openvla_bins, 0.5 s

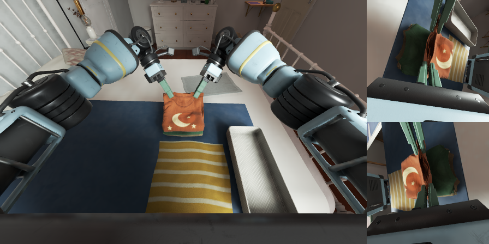R 53 -113 502, -49 80 35, -1 -41 91, 6. L -52 -113 500, 50 79 36, 2 41 -91, 6. Base. Head 0 52. Camera 1231, 0 -62 -78

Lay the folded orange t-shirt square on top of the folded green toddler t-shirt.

127 137 150 127 128 128 11 128 136 150 126 128 128 9 128 128 128 128 128
